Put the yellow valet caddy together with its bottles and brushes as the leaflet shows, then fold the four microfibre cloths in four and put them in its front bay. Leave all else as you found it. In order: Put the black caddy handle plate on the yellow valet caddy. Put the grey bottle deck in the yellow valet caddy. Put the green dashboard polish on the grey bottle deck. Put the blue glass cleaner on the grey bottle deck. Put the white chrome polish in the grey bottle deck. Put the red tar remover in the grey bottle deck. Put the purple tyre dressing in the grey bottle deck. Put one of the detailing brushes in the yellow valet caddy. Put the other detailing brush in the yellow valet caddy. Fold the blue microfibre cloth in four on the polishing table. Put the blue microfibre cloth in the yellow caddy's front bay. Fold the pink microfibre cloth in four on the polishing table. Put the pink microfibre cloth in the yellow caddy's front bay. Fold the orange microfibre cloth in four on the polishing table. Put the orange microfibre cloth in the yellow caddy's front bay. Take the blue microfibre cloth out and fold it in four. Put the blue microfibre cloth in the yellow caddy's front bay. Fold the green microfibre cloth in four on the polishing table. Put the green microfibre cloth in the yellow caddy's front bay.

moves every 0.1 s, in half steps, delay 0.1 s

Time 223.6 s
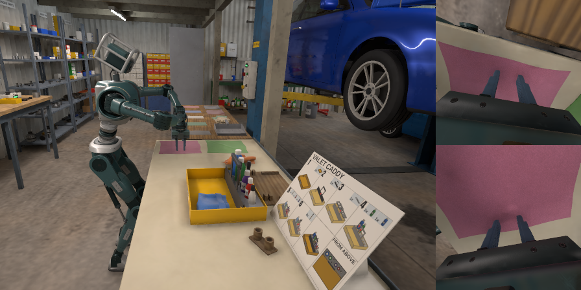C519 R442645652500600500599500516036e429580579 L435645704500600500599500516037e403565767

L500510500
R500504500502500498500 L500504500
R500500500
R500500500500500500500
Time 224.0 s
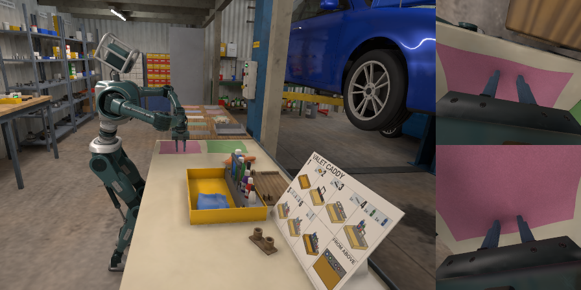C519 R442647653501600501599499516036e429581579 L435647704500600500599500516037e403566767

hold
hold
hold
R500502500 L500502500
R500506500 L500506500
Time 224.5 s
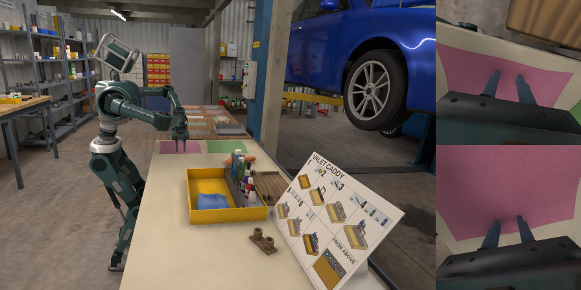C519 R442647653500600500599500516036e429581579 L434647703500600500599500516037e403566767

R500508500 L500508500500500502500
R500506500 L500506500
R500506500 L500508500
R500508500
hold
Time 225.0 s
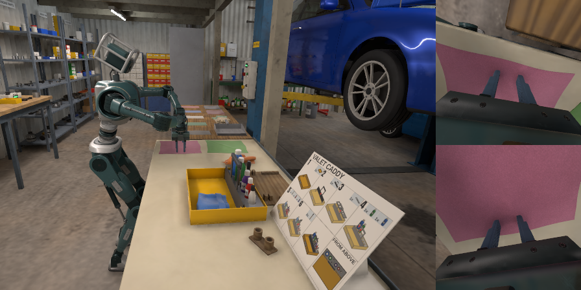C519 R442648653500600500599500516036e429582579 L435648703500600500599500516036e403567766

hold
R500508500500500500497 L500508500500500500497
R500506500 L500506500
R500506500500500500497 L498506500498500502497
R500506498500500500497
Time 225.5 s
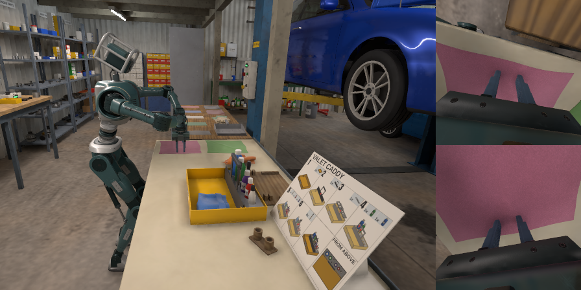C519 R442648653500600500599500516033e429582579 L435648703501600500599499516031e403566766

L498506500500500502497
R500506498500500500497 L498508500
L498508500500500502497
R500506500500500500497
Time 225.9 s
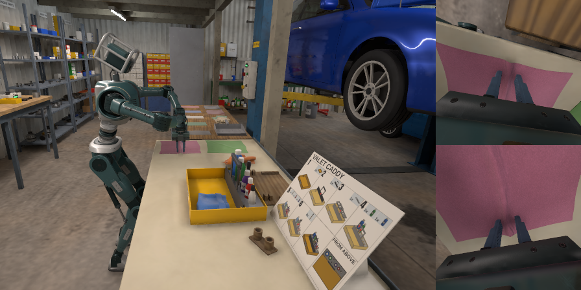C519 R442648653500600500599500516028e429582579 L435648703501600500599499516026e403567766

L498506500498500502497
R500506498500500500497
L498508502500500502497
R500508498500500500497
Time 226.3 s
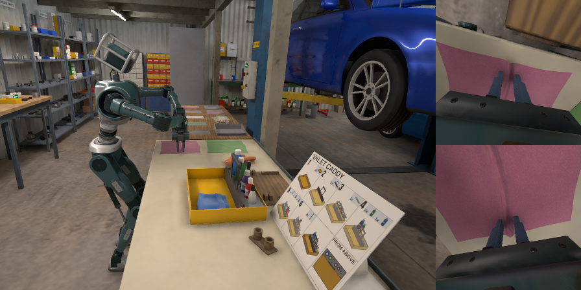C519 R442648653500600501599500516022e429582579 L435648703500600499599500516021e403567766

L498506500500500502497
R500506500498500500497
L498508500500500502497
R500506500500500500497
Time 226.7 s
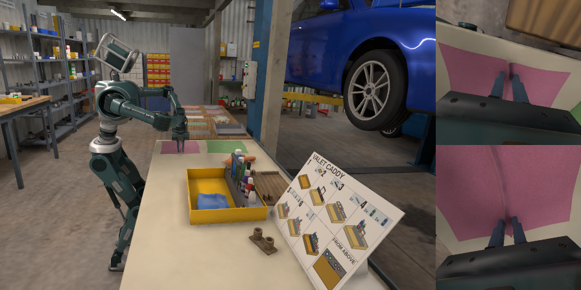C519 R442648653500600500599500516017e429582579 L435648703500600500599500516016e403567766

L498508502500500502497
R500508498500500500497
L498508502498498502497
R500506498500500500497
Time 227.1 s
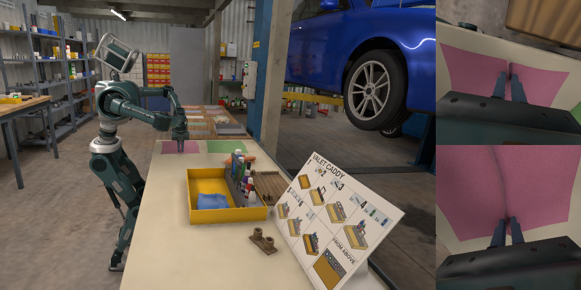C519 R442648653501600500599499516012e429582579 L435648703500600500599500516011e404567766

L498506502500500502497
R502506498500500500497
L498508500500500500497
R502508500500500500497
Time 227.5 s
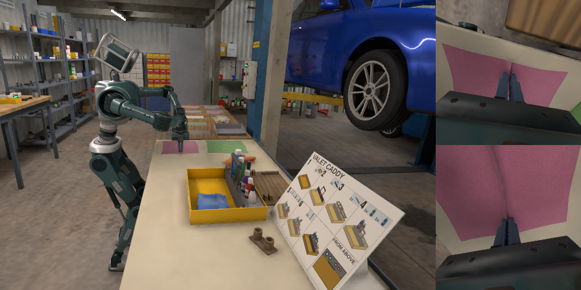C519 R442648653501600500599499517003e429582579 L435648703500600500599500516003e403567766

hold
R500506500
R500506498500500500506
L498508500500500502506
hold
